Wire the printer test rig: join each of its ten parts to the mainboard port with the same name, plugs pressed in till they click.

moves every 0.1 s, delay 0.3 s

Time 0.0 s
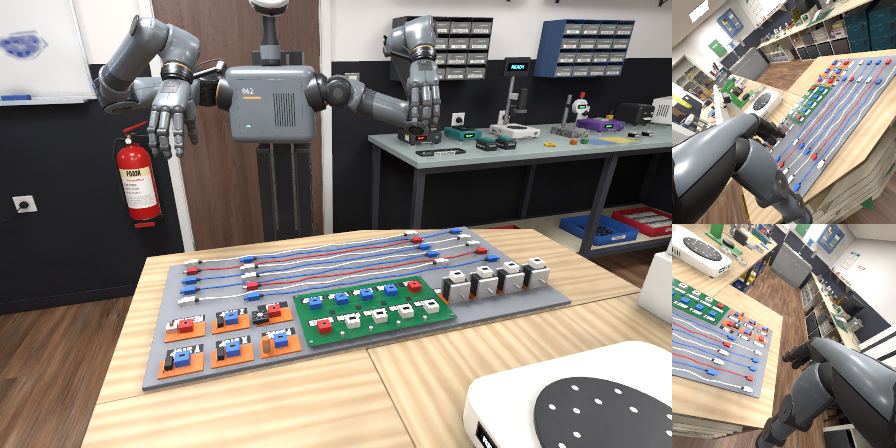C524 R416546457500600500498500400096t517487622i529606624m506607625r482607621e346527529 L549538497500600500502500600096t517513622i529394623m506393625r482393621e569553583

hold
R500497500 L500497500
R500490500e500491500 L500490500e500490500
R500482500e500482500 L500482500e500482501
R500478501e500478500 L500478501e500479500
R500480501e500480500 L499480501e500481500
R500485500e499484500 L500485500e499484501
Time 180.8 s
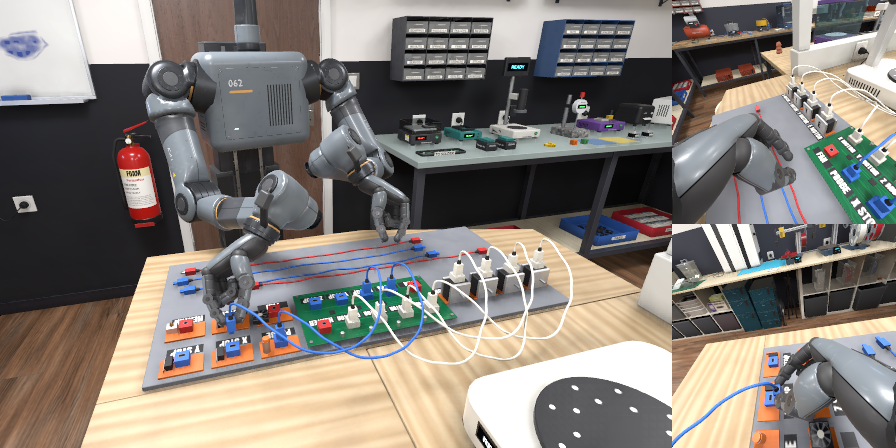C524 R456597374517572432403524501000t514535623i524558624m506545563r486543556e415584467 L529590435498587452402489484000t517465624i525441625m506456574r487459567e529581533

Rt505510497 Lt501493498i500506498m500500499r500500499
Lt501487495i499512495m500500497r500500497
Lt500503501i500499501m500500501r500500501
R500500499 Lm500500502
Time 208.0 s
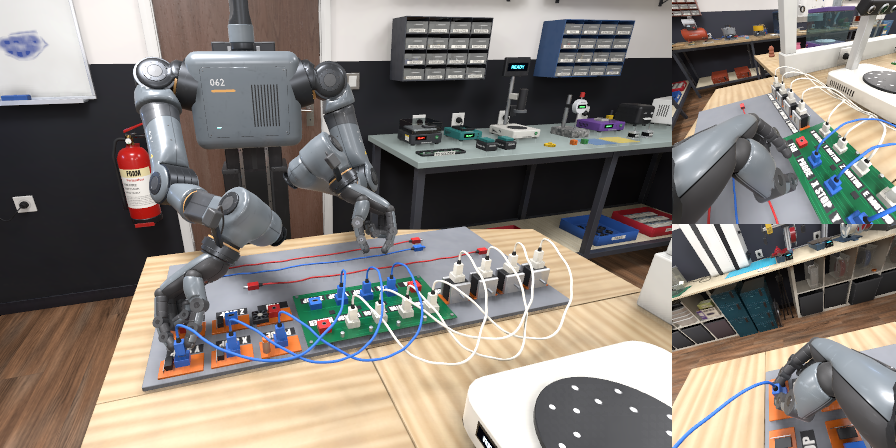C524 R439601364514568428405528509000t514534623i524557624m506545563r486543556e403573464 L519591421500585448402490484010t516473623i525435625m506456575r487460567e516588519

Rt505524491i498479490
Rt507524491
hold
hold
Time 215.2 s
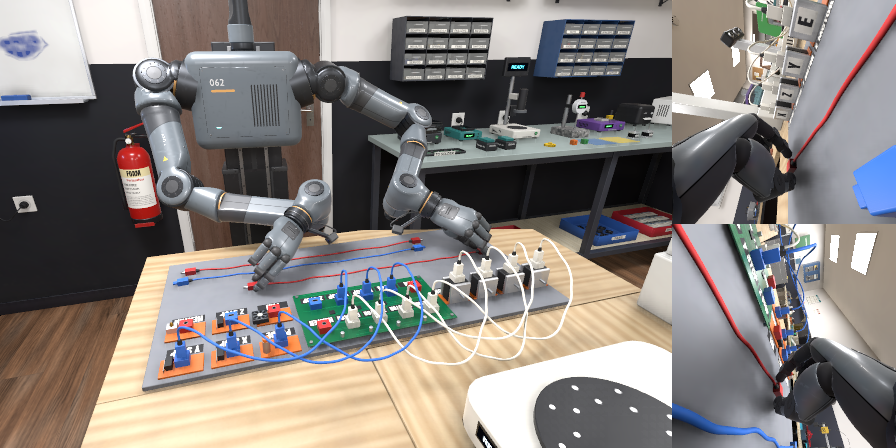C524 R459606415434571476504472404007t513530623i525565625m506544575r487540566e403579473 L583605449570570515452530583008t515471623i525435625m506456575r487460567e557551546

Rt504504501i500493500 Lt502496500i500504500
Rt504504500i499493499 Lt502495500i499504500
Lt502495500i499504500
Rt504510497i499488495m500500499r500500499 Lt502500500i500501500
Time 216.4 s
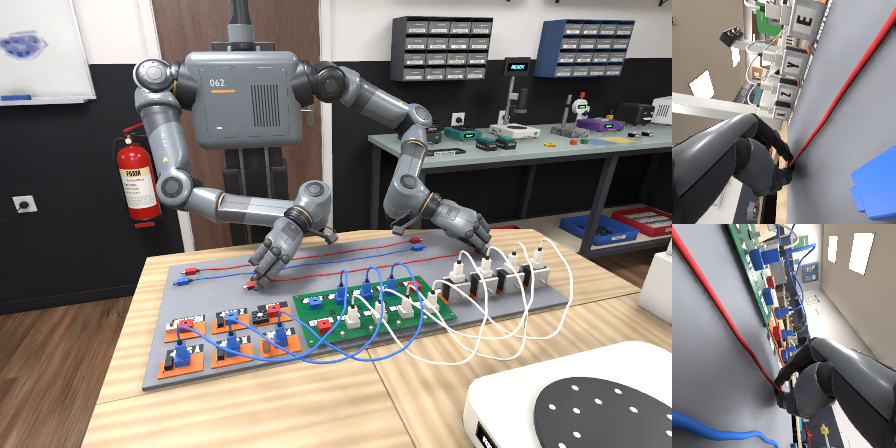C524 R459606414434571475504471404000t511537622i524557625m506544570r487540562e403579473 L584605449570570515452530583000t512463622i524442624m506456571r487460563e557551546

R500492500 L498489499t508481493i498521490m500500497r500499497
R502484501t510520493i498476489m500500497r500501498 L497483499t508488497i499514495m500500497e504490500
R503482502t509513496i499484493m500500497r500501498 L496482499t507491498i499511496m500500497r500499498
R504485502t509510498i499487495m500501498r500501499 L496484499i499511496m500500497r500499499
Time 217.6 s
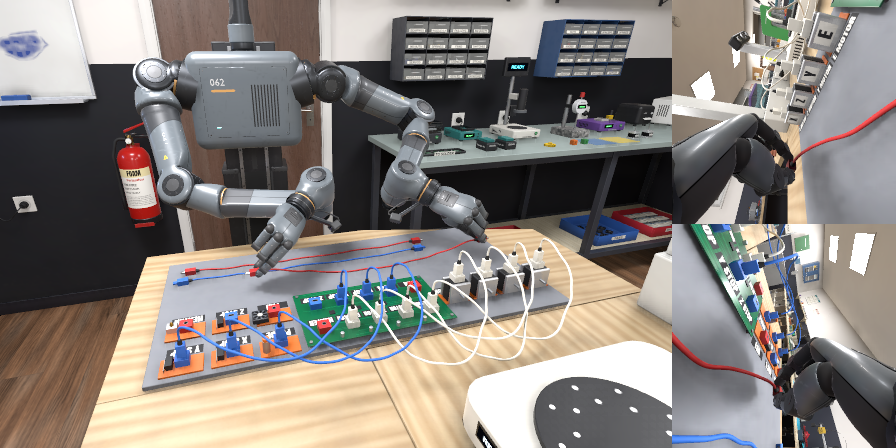C524 R460598415434571477504472404001t514534624i524557625m506545564r486543556e404577471 L581597448570570515452529583001t515466623i524442625m506455563r486457556e559547546

R494481491501504489500t503513496i499487495e496503501 L487480491494496511500
R491477489501505486500 L483476489493495514500
R489476488500506486500 L481475488492494514500
R487477486500506486500 L479477486491493514500e498509489
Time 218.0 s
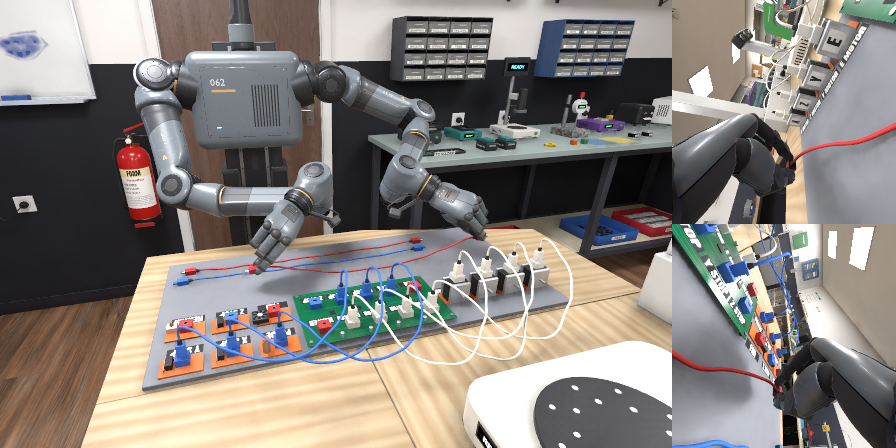C524 R460597414436573477502472404001t514534624i524557625m506545564r486543556e404577471 L580595447566573515450529581001t515466623i524442625m506455563r486457556e559547546

R487480485500506485500 L479481484491493514500t502489497
R485483483500506486500 L478484483491493513500
R483485482500506486500 L476487483490492513500
R482487482499507486500 L475490482490492513500
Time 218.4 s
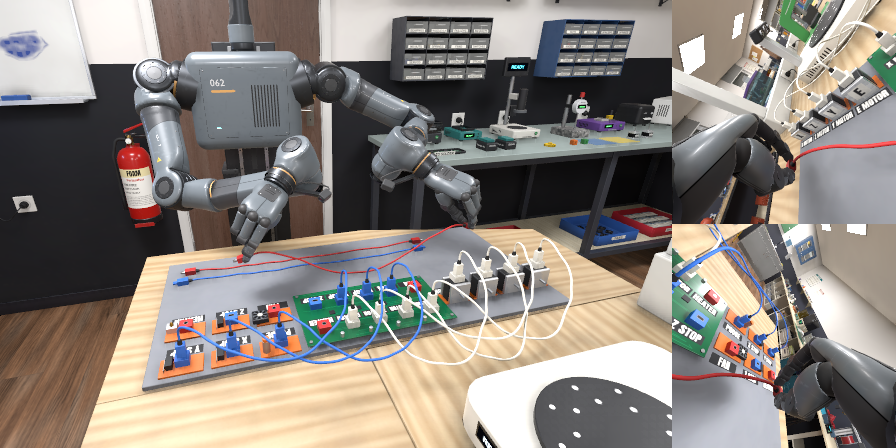C524 R455586408454587483486474404000t513534623i524557625m506545564r486543556e402578471 L570584441545589509435526572001t515466623i524442625m506455563r486457556e558550543

R482489481499507486500 L474493482490492512500
R481491481499507486500 L474496482490491512500
R480493481498507487500 L475498482490491512500e488516478
R480495481498507487500 L474499481490491511500e487514479
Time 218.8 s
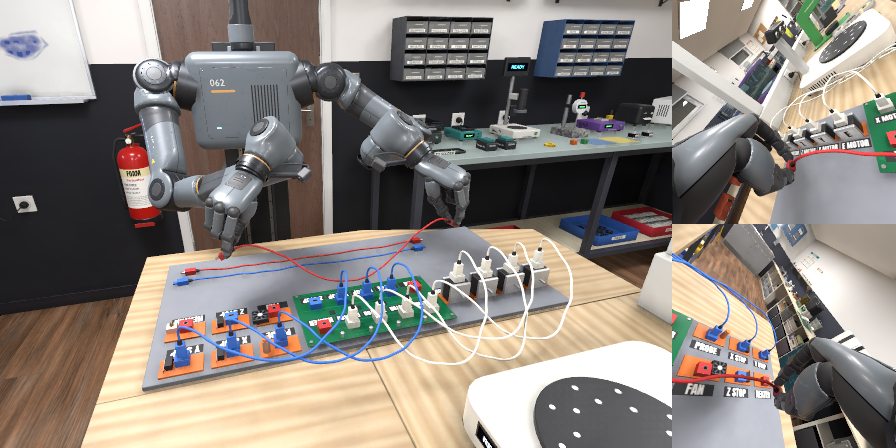C524 R448580400473595487471479407000t513534623i524557625m506545564r486543556e399578470 L559579433526597499423521560000t514465623i524442625m506455563r486457556e555558534

R480495481498508487500 L473499481490490510500t504489497e485515478
R480495481498508487500 L474499482489489510500
R480496481498508487500 L474500482489489509500t504486496i499513495
R481496481497509487500e493500498 L473500482490489509500t503488496i499511495
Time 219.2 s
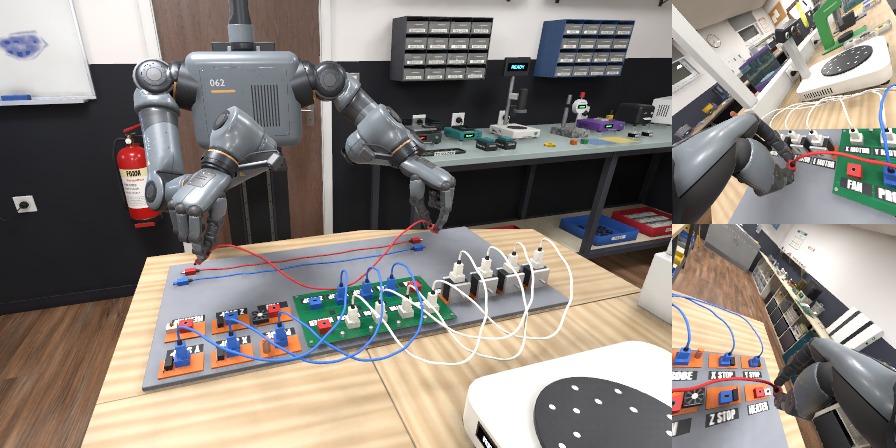C524 R440577392492599486457484411000t513534623i524557625m506545564r486543556e396579471 L547579424510599486412515545000t514465623i524442625m506455563r486457556e549565525

R481495481497509487500e489499495 L472500482490488508500t503489497i499511496
R480495482497509488500e486497493 L472499482489487508500
R480496482497510488500e484496493 L472500481489487507500
R481496482497510488500e484496492 L472500481490487507500
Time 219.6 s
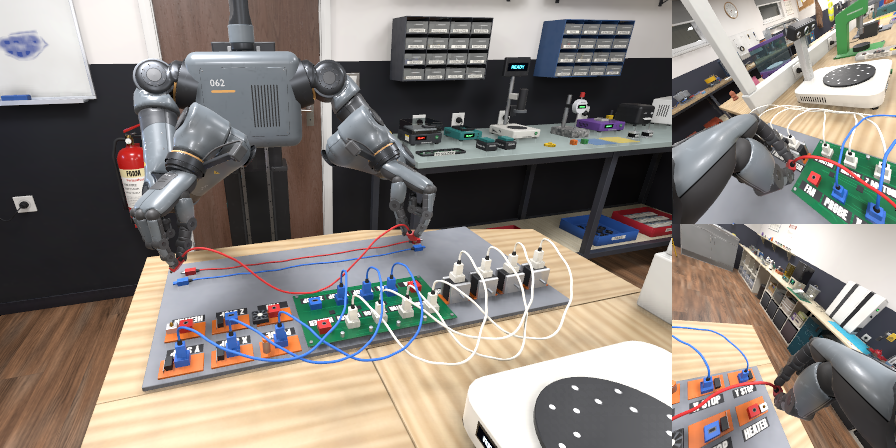C524 R432575383510598483443492418000t513534623i524557625m506545564r486543556e394580471 L535579416499596471404507527000t514465623i524442624m506455563r486457556e541572515

R481496482496510489500e484496492 L472500482490487507500t504489497
R481496481496511489500e485496493 L472500482490487506500t504488496i499512495
R481496482496511489500e492496495 L471500481491486505500t504489497i499511496
R482496482496511490500 L471501481491485505500
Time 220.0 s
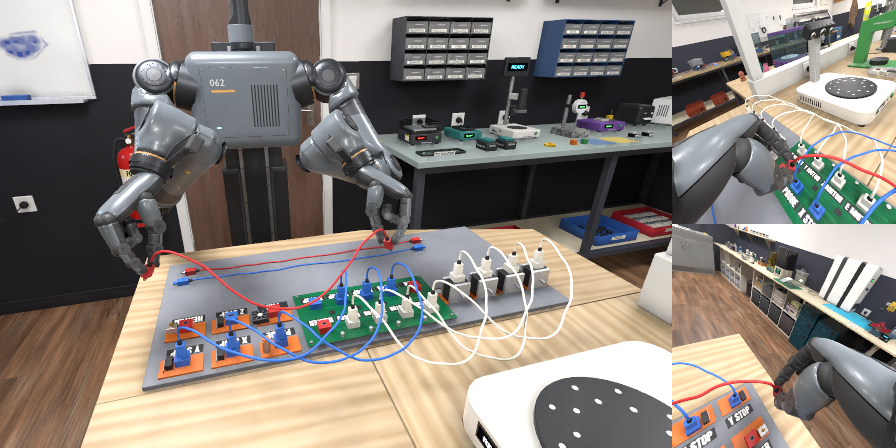C524 R424573375525594476431500428000t513534623i524557625m506545564r486543556e387578468 L522578407496590456400499506000t514465623i524442625m506455563r486457556e530577506

R482496482496511490500 L471503481491485505500
R482496482496511490500e496496495 L472506482491485504500
R482495482496512491500e495495494 L473510482491485504500
R482496482496513492500t503513496i499488495e498495494 L475516484492485504500
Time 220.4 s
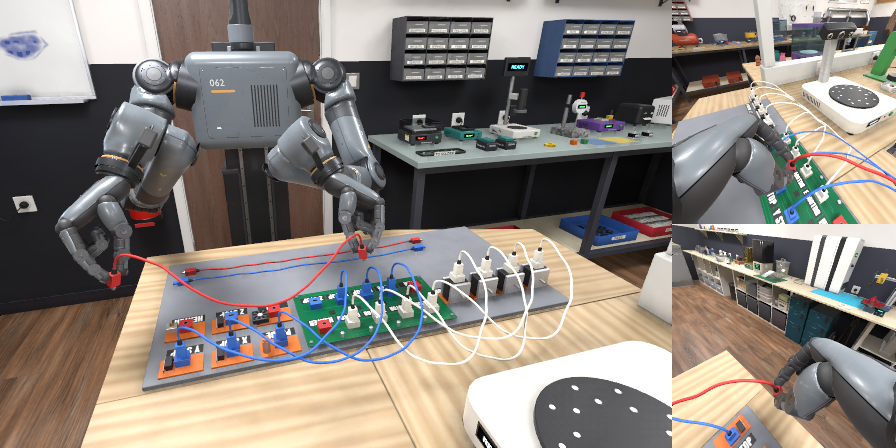C524 R416571366535587465420508440000t513534623i524557625m506545564r486543556e383577465 L509579398501582443402490485000t514465623i524442625m506455563r486457556e518578496

R483496483496513492500e497495494 L477522486492485504500
R483496483496513492500e498495493 L481526488493487503500
R484496483496512493500e501495494 L486528491495490502500
R488497487497510494500e502495495 L491524494497494501500
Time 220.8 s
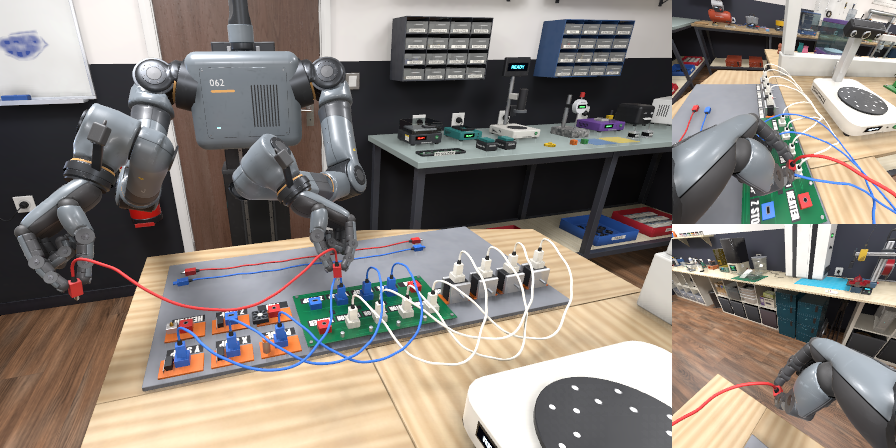C524 R408569358539579454412517455000t513534623i524556625m506545564r486543556e382575463 L498584391511575435409481464000t515465623i524442625m506455563r486457556e504578489

R492497491498507496500 L495517497
R496498495498504498500 L498508499
Lt503488497i499512496
L500500501
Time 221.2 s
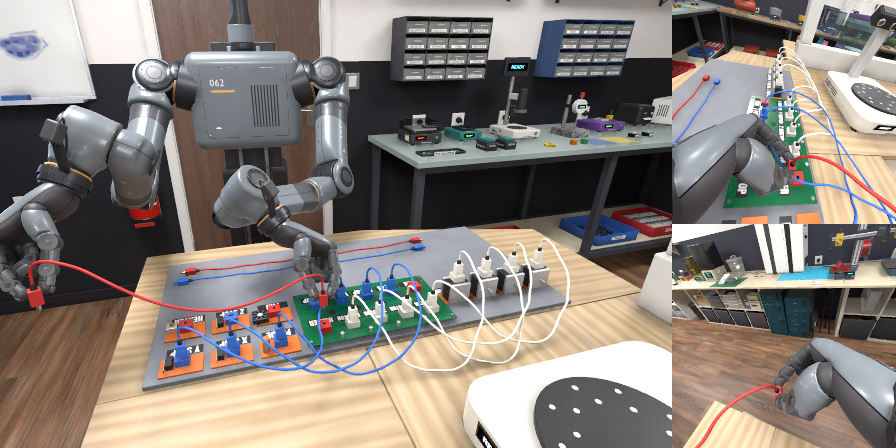C524 R402568351539573443408525469000t512535623i524556625m506545564r486543556e382572460 L493595387518571432414477454000t515465623i524442625m506455563r486457556e496577486

hold
hold
hold
L495500500
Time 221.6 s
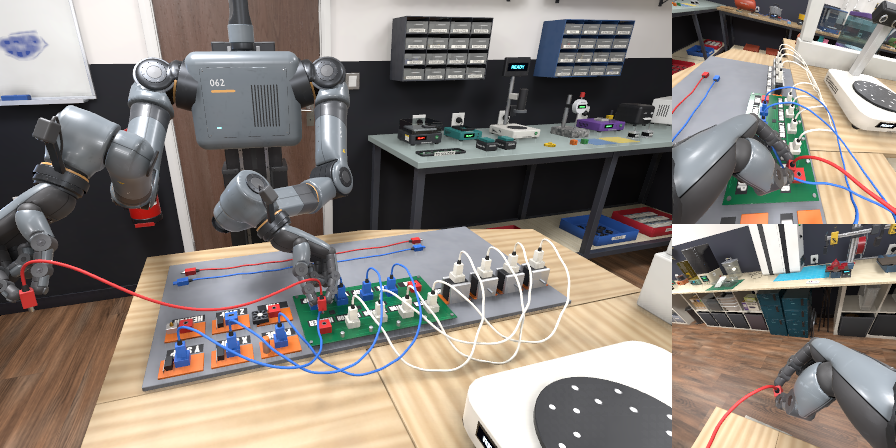C524 R401567350538572442408525471000t512535623i524556625m506545564r486543556e382572460 L492597387518571432414477454000t514465624i524442625m506455563r486457556e495577487

L490499500
L487499499
L488500499
L493500500
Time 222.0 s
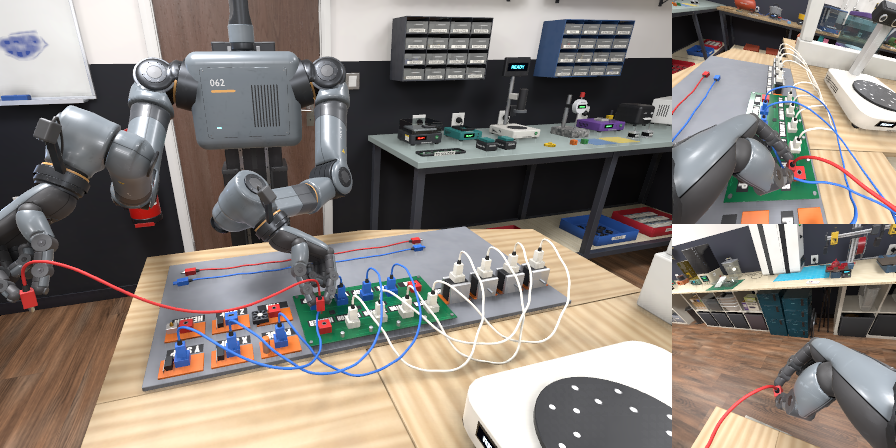C524 R401567350538572442408525471000t512535623i524556625m506545564r486543556e382572460 L491597387518571432414477454000t514465624i524442625m506455563r486457556e495577486

L499500501
L505500501
L509500500e508500500
L511500500
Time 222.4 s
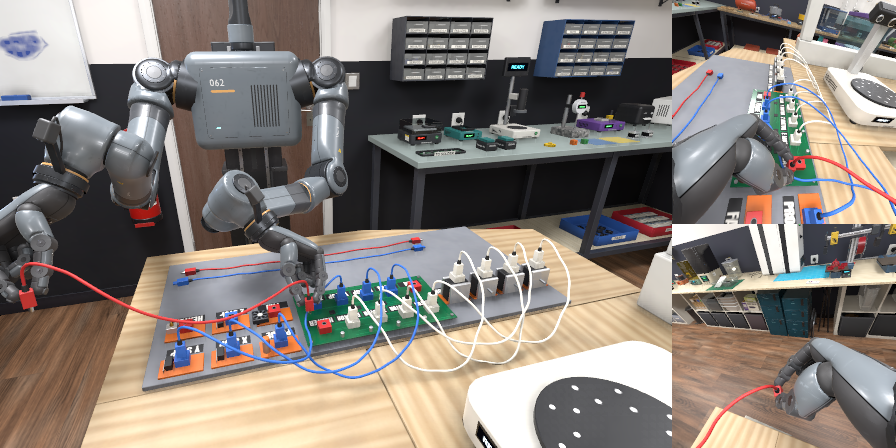C524 R401567350538572442408525471000t512535623i524556625m506545564r486543556e382572460 L487596386518571432414477454000t514465624i524442625m506455563r486457556e492576485

L511500500
L506500501
hold
hold
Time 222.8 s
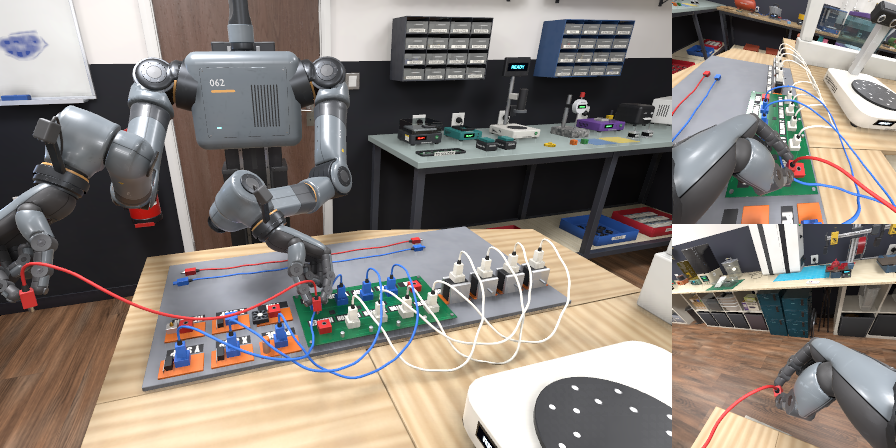C524 R401567350538572442408525471000t512535623i524556625m506545564r486543556e382572460 L491597386518571432414477454000t514465624i524442625m506455563r486457556e495577486

hold
Rt506513497 L504489501
L507478501
L505474501
L503475501
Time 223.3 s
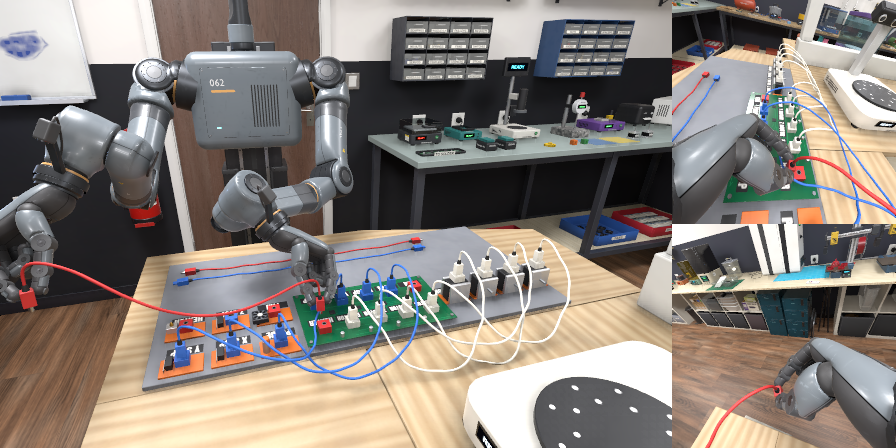C524 R401567350538572442408525471000t512535623i524556625m506545564r486543556e382572460 L492597386518571432414477454000t514465624i524442625m506455563r486457556e495577486

L501480500
L500486500t504487496i499513495
L499493500
hold
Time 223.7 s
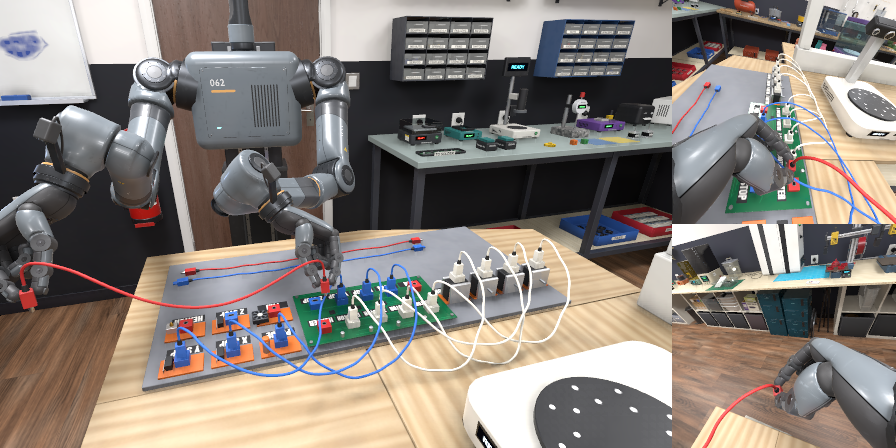C524 R401567350538572442408525471000t513535623i524557625m506545564r486543556e382572460 L494586387517571432414476454000t514465624i524442625m506455563r486457556e497576485

hold
hold
hold
hold
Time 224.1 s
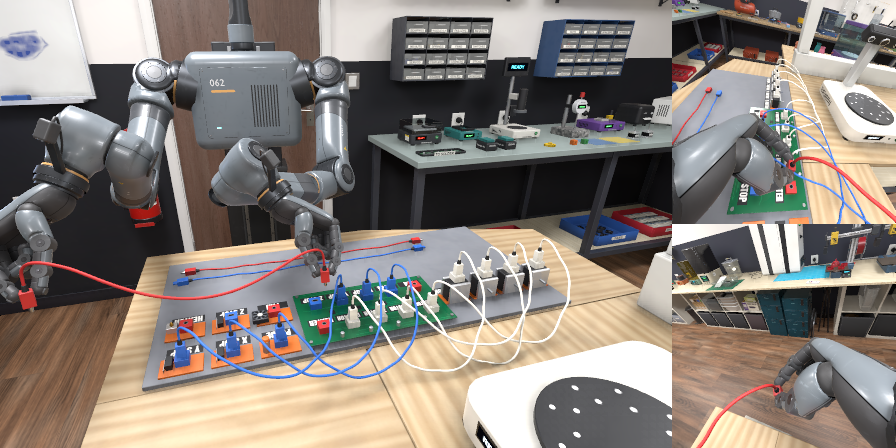C524 R401567350538572442408525471000t513535623i524557625m506545564r486543556e382572460 L494583387517571432414477454000t514465623i524442625m506455563r486457556e496575483

L491508498500499501500
L484518496499497502500e490498497
R499500500 L489526497499497502500
L499529499499498502500
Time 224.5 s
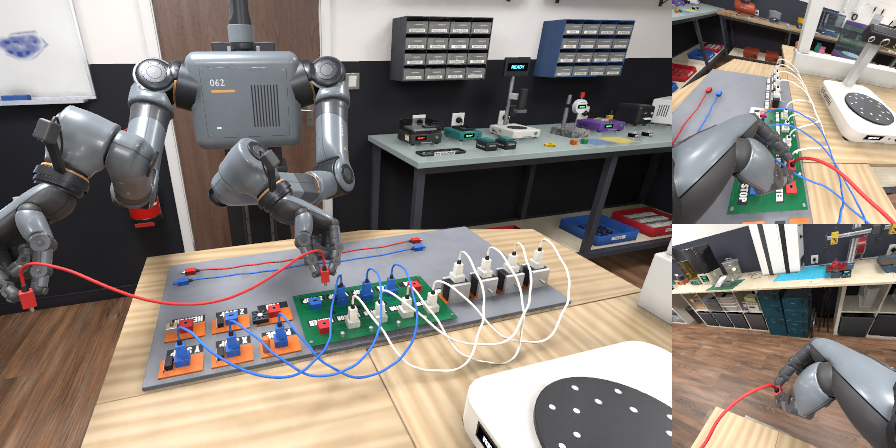C524 R401567350538572442408525471000t513535623i524557625m506545564r486543556e382572460 L494583387517571432414477454000t514465623i524442625m506455563r486457556e496575483

L506522502499498501500
L508512503
L506505502500500501500
hold
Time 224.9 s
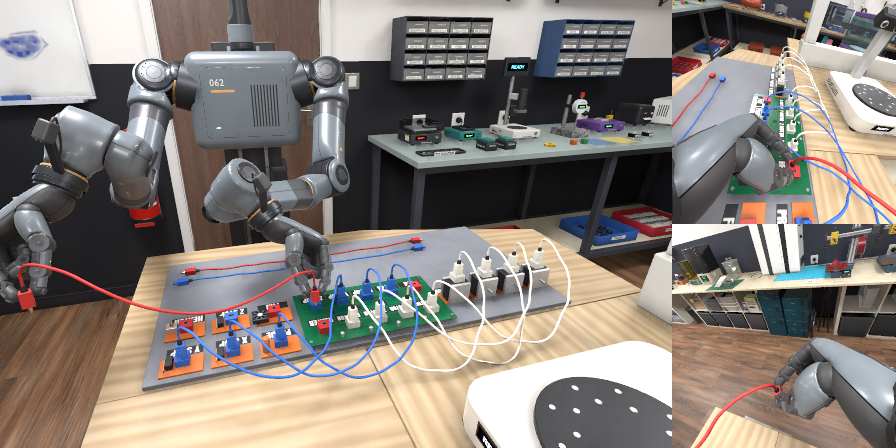C524 R401567350538572442408525471000t513535623i524557625m506545564r486543556e382572460 L490593386518571432417474451000t514465623i524442625m506455563r486457556e493575484

hold
hold
hold
L501501495500499500500
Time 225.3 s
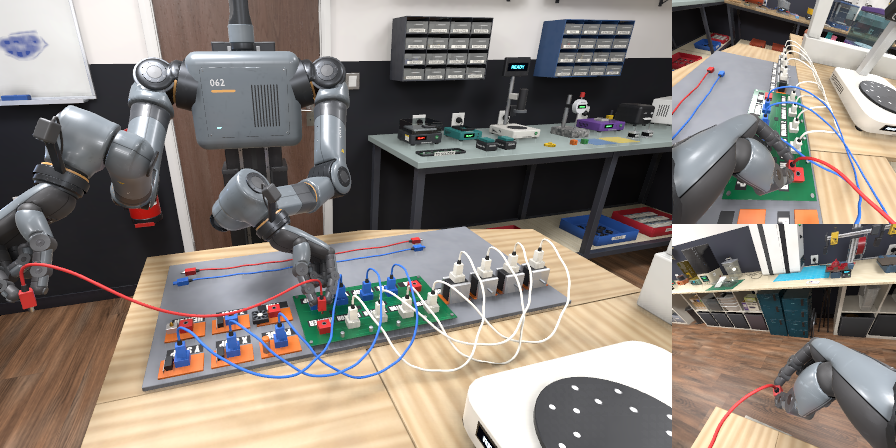C524 R401567350538572442408525471000t513535623i524557625m506545564r486543556e382572460 L492596386518570431418473450000t514465623i524442625m506455563r486457556e494577486

L502501489
L502501489500499500500
L502501491
L501502496
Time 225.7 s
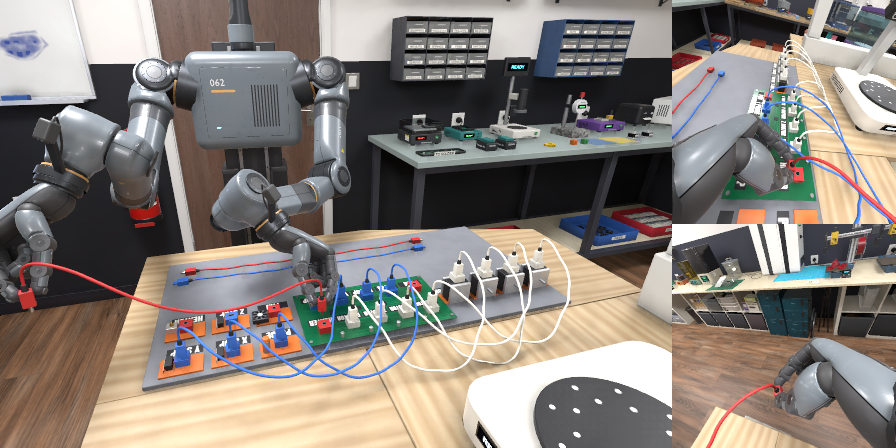C524 R401567350538572442408525471000t513535623i524557625m506545564r486543556e382572460 L492597386519570432418473450000t514465623i524442625m506455563r486457556e494576485

L500503499
L500504500
L500505500
R500500500 L501507500500500501500
